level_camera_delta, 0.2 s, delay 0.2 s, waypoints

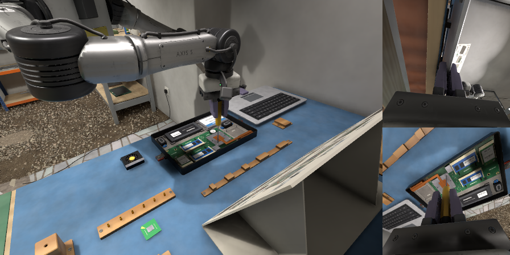R 59 270 501, 0 100 0, -98 0 -22, 16. L 219 394 876, 55 0 -83, 0 -100 0, 5. Base. Camera 406, -4 54 84, 100 7 0

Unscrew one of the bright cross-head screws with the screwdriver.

R502503502500386499484 L500499500500500500496 B500500500
